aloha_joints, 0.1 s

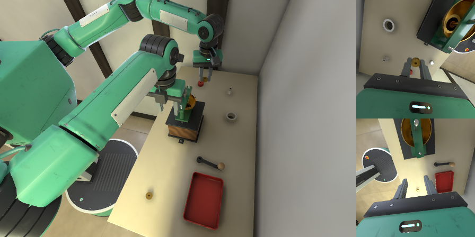R joints 110 19 -95 85 -71 93 -11, 606 -33 1060, -1 0 -100, 97 -23 -1, 45. L joints 110 24 -112 64 113 -87 129, 738 192 1009, -1 -1 -100, -100 -5 1, 23. Torso joints 555. Base. Camera 688 -379 1474, -9 60 -80, 100 7 -6
[1.919, 0.415, -1.950, 1.113, 1.968, -1.514, 2.246, 0.21, 1.921, 0.334, -1.662, 1.487, -1.242, 1.624, -0.188, 0.41, 0.555, 0.000, 0.000, 0.000]

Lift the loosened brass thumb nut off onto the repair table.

[1.834, 0.397, -1.947, 0.985, 1.928, -1.485, 1.965, 0.00, 1.926, 0.187, -1.645, 1.296, -1.235, 1.654, -0.225, 0.41, 0.555, 0.000, 0.000, 0.000]
